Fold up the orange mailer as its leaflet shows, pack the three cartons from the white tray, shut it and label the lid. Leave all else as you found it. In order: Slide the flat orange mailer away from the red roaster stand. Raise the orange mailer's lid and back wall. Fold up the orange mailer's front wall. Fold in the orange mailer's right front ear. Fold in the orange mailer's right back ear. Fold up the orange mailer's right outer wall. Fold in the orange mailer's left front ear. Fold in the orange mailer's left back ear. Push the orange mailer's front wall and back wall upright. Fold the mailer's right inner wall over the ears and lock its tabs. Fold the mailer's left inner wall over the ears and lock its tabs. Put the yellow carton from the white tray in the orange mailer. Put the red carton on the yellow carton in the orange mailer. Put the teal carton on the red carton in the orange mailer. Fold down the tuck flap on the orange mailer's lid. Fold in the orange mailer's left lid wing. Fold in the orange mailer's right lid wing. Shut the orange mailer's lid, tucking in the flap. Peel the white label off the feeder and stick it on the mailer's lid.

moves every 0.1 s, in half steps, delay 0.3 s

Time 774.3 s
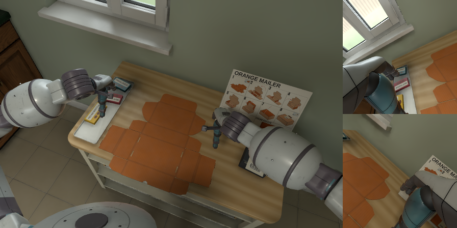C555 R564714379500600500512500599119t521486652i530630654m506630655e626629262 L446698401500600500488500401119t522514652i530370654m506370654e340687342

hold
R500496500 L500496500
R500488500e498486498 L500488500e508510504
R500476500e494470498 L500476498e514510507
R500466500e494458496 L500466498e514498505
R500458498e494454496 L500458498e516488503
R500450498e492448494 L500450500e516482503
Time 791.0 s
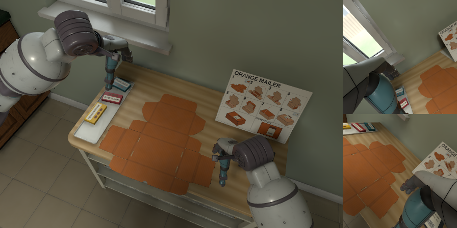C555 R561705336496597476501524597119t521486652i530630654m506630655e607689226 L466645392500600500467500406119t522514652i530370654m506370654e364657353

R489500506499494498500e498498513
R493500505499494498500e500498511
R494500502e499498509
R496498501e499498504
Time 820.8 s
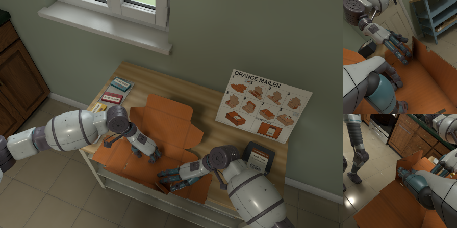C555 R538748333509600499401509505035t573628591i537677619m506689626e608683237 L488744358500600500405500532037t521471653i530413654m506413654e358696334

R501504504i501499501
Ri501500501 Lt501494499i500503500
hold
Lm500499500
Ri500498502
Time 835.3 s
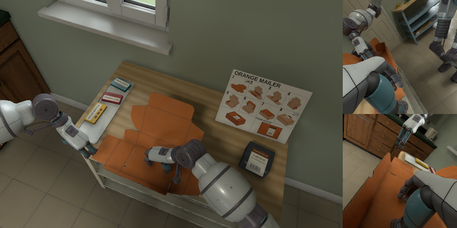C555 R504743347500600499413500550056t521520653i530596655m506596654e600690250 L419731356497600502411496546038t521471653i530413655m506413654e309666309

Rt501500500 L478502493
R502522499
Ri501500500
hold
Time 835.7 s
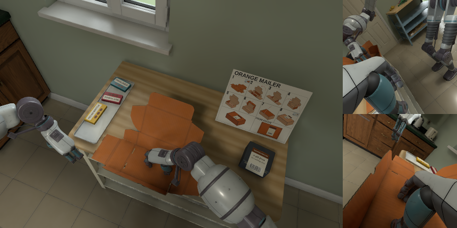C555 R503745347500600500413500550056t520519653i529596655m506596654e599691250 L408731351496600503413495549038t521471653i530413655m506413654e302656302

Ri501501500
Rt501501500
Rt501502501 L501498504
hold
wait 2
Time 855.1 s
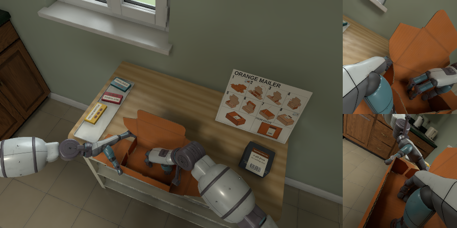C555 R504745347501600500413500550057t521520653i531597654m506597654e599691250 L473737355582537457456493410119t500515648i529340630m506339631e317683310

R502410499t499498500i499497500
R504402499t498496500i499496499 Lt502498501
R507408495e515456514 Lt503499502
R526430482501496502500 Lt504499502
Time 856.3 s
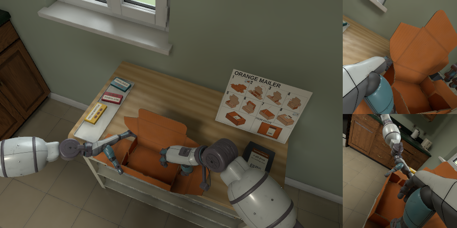C555 R522713334495600504411494546056t522520653i530596654m505597654e613674232 L473737355582537457456493410119t502514649i529340630m506339631e317683310

R584510445505500515500
R581514448505500515500
R578528449506500517500
R572548458509500520500
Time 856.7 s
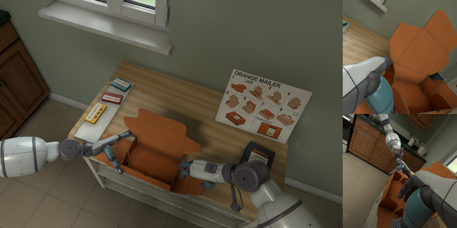C555 R539714322485598509412483544056t522520653i530596654m505597654e619665207 L473738355582537457456493410119t502514649i529340630m506339631e317683310

R562562465509500520500
R538546480505500513500
hold
R498502501
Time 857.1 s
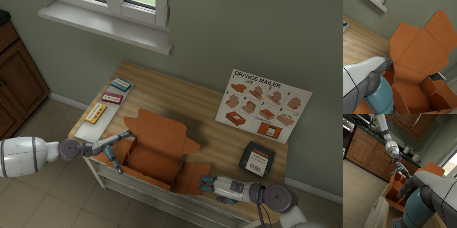C555 R556719311472595515415468543056t522520653i530596654m505597654e619656189 L473737355582537457456493410119t502514649i529340630m506339631e317683310

hold
hold
hold
R501502497 L501500497
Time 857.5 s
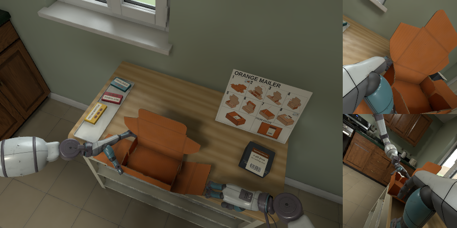C555 R560725309466593517417462542056t522520653i530596654m505597654e619656186 L473738355582537457456493410119t502514648i529340630m506339631e317683310

R499502496 L501498497
hold
R499500498
hold
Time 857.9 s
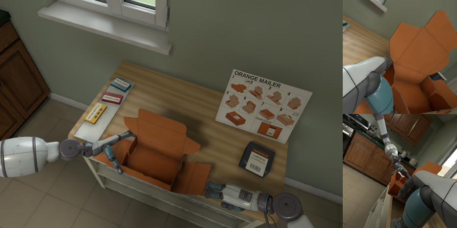C555 R560725309466593517417462542056t522520653i530596654m505597654e619656186 L473738355582537457456493410119t502514649i529340630m506339631e317683310

L500500500
R505524507502498506500
R513566519507496513500e493550524
R503570527507496514500e490560531
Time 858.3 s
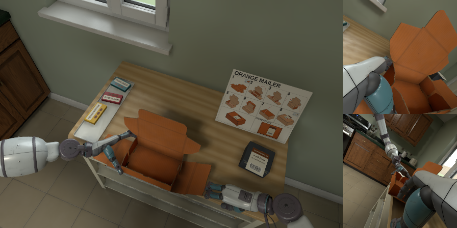C555 R560725308467593517417463542056t522520653i530596654m505597654e619655186 L473737355582537457456493410119t502514649i529340630m506339631e317683310

R475528530e493542528
R451492528e497522527
R438484528 Lt500498501
R439484530m500507502 L503502497499502498500
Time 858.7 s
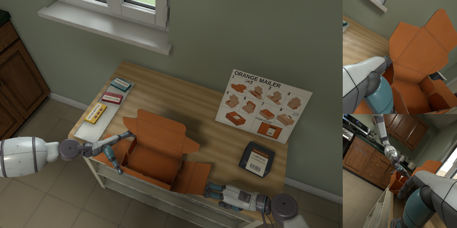C555 R561735313458589520420454538054t522520653i530596654m506594654e618664190 L473737355582537457457493410119t502515648i528339629m506339631e317682310

R445478530 Lt499497501
R452474532m500503501 Lt496496500
R455474535501500502500 Lt495496500
R459478540501500504500 L501500497
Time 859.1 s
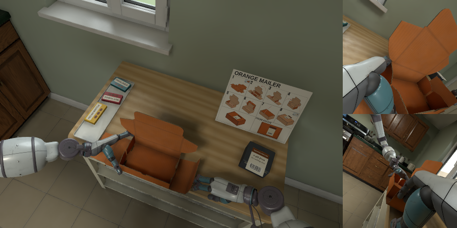C555 R548731319459589520420454538056t522520653i530596654m506596654e617668195 L472737355583537457456493410119t502516648i528338629m506339631e317683309

R456482545501500504500e493524547
R453490548m500510502e491524554
R449500554i500505501m500515503e488528563
R439508555495498491500i501509501m500519503
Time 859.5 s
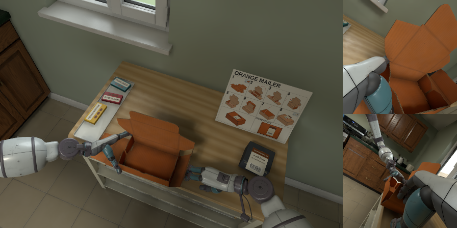C555 R540725327457588521421452538050t522520653i530594654m506588653e616673202 L472737356583536458457493410119t494514646i525336626m506339631e317683309

R451506553495500485500m500505500 Lt500496501i500502502
R456506545493500481500m500497499
R454518537490500478500i500502500
R459528529489500474500m500496499
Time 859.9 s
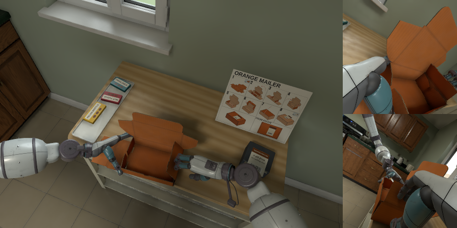C555 R530725338458589519420454538058t522520653i530595655m506601656e614679214 L473737354583536457457493410119t496514647i528339629m506339631e317684309

R471538514487500469500
R487534505489502474500i499500500e496482544
R496516499495502487500i500499500m499500501
R501504497499500496500i500499500
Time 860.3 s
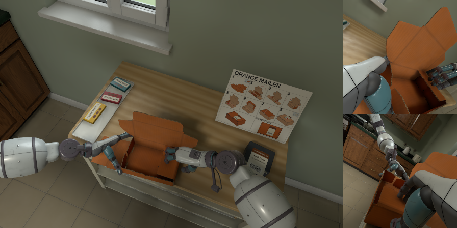C555 R522730345474596512413471541056t521520653i530597655m506596654e611679230 L473737354583536457456493410119t495512647i527339629m506339631e317684309

Ri500499500
Lt499498500
Lt496497500
Rm500499500 L499500503t495497499
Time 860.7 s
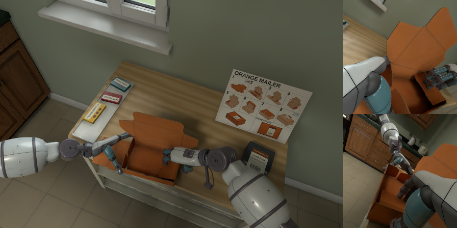C555 R521733345483598508411481542057t521520653i530597655m505597655e611677236 L473737354582536456456493411119t495511647i527340630m506339631e317684309

L499500503
Rm501499500 Lt496497499
Lt497498500
hold
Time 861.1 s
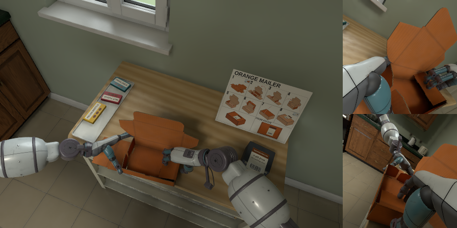C555 R521733345483598508411481542056t521520653i530596655m505596655e611677236 L473737355582536457456493411119t491509647i527340630m506339631e317684309

hold
hold
R500500500
L502502499
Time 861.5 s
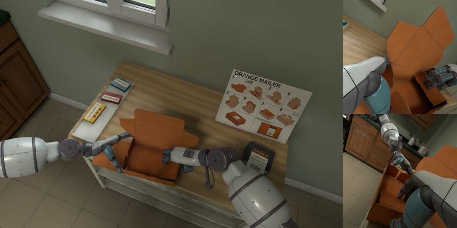C555 R521733345483598508411481542056t521520653i530596655m506596655e611677236 L473737355582536457456493411119t487506646i527340630m506339631e317684309

hold
L500502500501500502500
Rm499499500 L500500500
hold
hold
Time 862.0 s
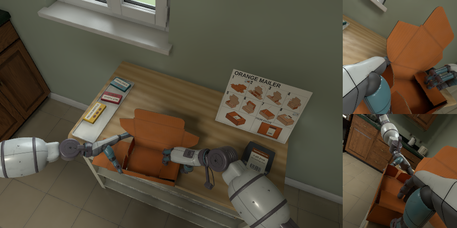C555 R521733345483598508411481542056t521520653i530596655m506596655e611677236 L473738355582536457456493410119t487506646i527340630m506339631e318684309

hold
hold
R501506504499494496500t500503500i500497500
R503512508497486492500t500505500i500495500
R503514509497482491500i500495500
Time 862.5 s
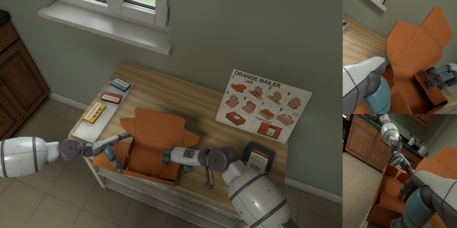C555 R521733345483598508411481542056t521520653i530596655m505596655e611677236 L473738355582537457456493410119t488507646i527340630m506339631e318683310

R504514511497482491500t500504500i500495500
R504512511497484491500t500504500i500495500
R505512507497484491500t500504500i500501500
R504516505496490489500t500504500
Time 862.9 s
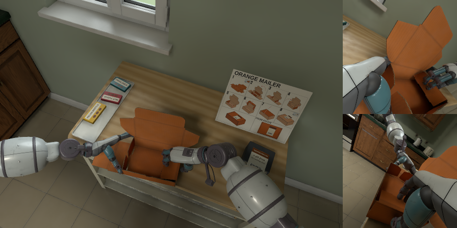C555 R521735346486599506407485534050t522524653i530592655m505596654e609677240 L473738355582537457456493410119t488507646i527340630m506339631e317683310

R503518501496498489500t500504500i500502500
R504518501496500489500t500504500
R504516499496500489500t500504500
R504516499498500488500t500504500
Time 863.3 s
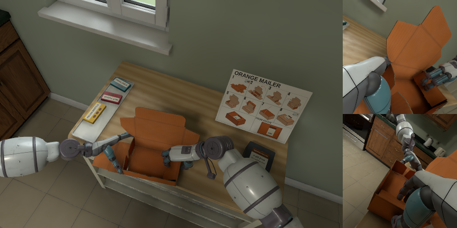C555 R522737347492600502403492524045t522528653i530591654m505595655e607678246 L473738355582537457456493410119t488507646i527340630m506339631e318683310

R502516499499500490500t499504500
R502510499t499503500
R503506501t500503500
R503502501499500498500t500503500
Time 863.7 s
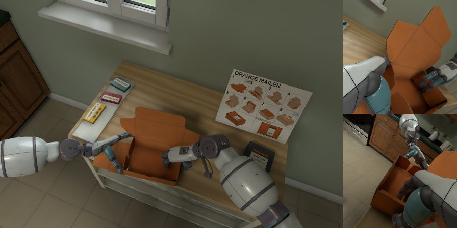C555 R523740347499600500403500524041t522532653i530592655m505595655e606677249 L473738355582537457456493410119t488507646i527340630m506339631e318683310

R502500499500500500500t500503500
R504498499503500508500t500499500
R506498498504500518500t501509497i500492499m501496499
R508496499505500521500t502521493i500484497m501492498e508508469
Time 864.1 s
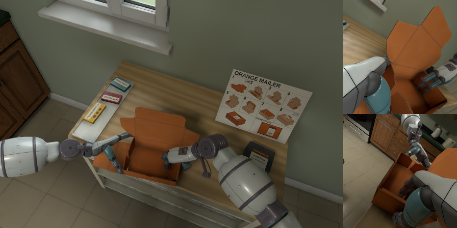C555 R524742347503600499403503524037t521536653i530592655m505595655e606677250 L473738355582537457456493410119t488507646i527340630m506339631e318683310

R508496497506500523500t503531489i499479495m501489497
R506494500506500523500t503525491
R506498498505500521500t502519493i500483496m500494499
R504498501503500514500i500482495m500494499
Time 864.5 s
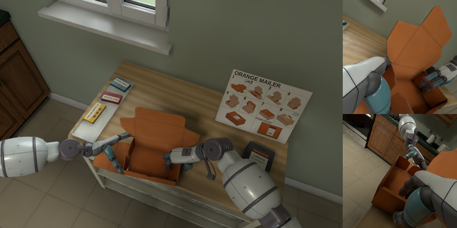C555 R525742347493600502403492524029t522541652i530588654m506592654e607679245 L473738355582537457456493410119t488507646i527340630m506339631e318683310

R502500499m500494499
R502500499501500502500t502516494i499484495m500495499
R504500499501500502500
Rt502515495m500497500
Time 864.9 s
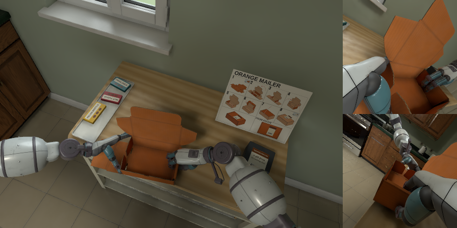C555 R526741347478597505405478524011t522552649i530581653m506584652e607682240 L473738355582537457456493410119t487507646i527340630m506339631e317683310

R504498499501500502500i500486496m500496500
Ri500485496m500495499
Rt502515494i500483495m500494498
Rt502516494m500493498
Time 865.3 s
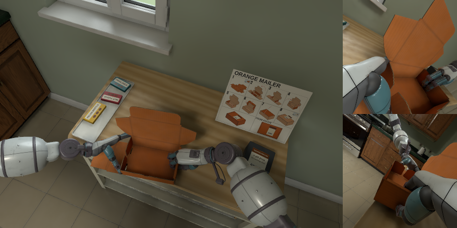C555 R526741347477597506406476524005t522555649i529578652m506581652e607682239 L473738355582537457456493410119t487507646i527340630m506339631e317683310

hold
hold
Rt502518493i500483494m500493497
hold
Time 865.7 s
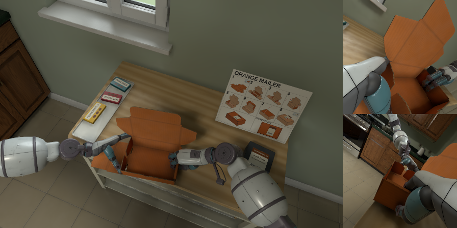C555 R526740347477597506406476524004t522555650i529578653m506581653e608682239 L473738355582537457456493410119t487507646i527340630m506339631e318683310

L499500498
hold
hold
Ri500482494m501492497
hold
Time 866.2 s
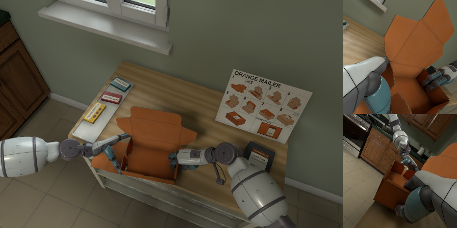C555 R526741347477597506406476524004t522555650i529578653m506580653e608682239 L473738355582537457456493410119t487507646i527340630m506339631e317683310

R498502501498500494500
R496510501495500480500
R492516503492500471500 L500500500
R492516501491500469500m500491496
R494510500494500477500e496480531
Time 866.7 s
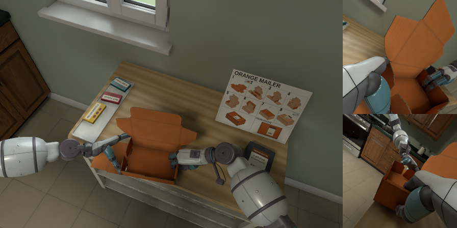C555 R526741347479598505405478524004t522554650i530578654m507580653e607682239 L473738354582537457456493410119t487507646i527340630m506339631e317683310

R498510501498500488500e499488515
Rt502521491
R502510499
hold
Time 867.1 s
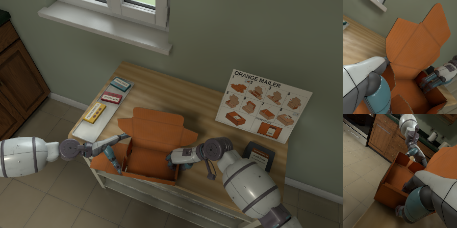C555 R526743347498600500403498525004t522553651i530576653m506579652e607678247 L473738354582537457456493410119t487507646i527340630m506339631e318683309

hold
R494504500t501516494i500488496m500494498
R490496501t500505498i500496499m500498499
R490496501t500500499i500501500m500501500
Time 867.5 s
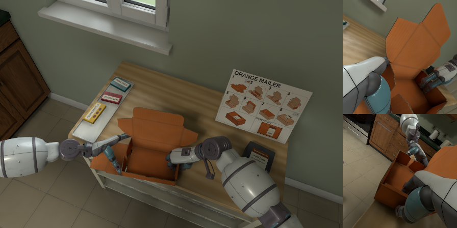C555 R526743347500600500403500525004t522553651i530576653m506578652e607677247 L473738354582537457456493410119t487507646i527340630m506339631e318683309

Rt500500499
Ri500501500m500501500
R499494498t500501500i500501500m500501500
R500466500
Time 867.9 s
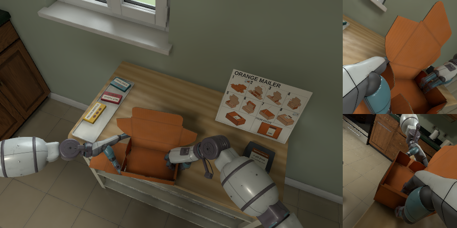C555 R525743347500600500403500525007t521550652i530577653m506579652e606677248 L473738355582537457456493410119t487507646i527340630m506339631e317683309

R500436500
R501422502t501503499m500499500
R501428497i500499500e512466504
R509448490
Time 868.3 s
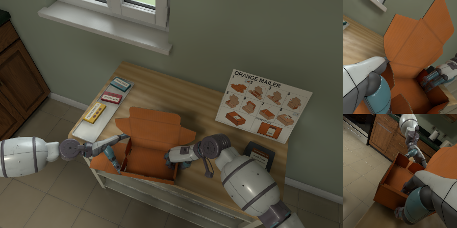C555 R524737347500600500403500525010t521549652i530578653m506580652e607676248 L473737355582537457456493410119t487507646i527340630m506339631e317683309

R519468483
R521494482m500498499
R516512486i500498499
R506522494t500502499
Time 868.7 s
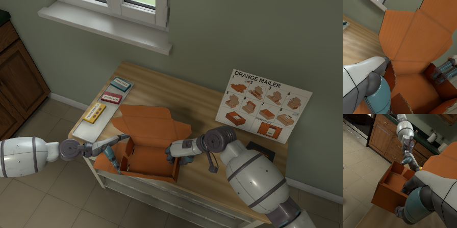C555 R526724346500600500403500525009t522550652i530578654m506580653e610670248 L473738354582537457456493410119t488507646i527340630m506339631e317683310

R500522500
R498520501
R500516500i500498499
R500508500
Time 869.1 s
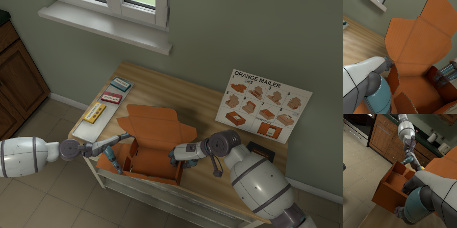C555 R528726343500600500403500525008t522550651i530578653m506579652e611670244 L473738354582537457456493410119t488507646i527340630m506339631e317683310

Rt500503499m500499500
R500500500
hold
Ri499498500
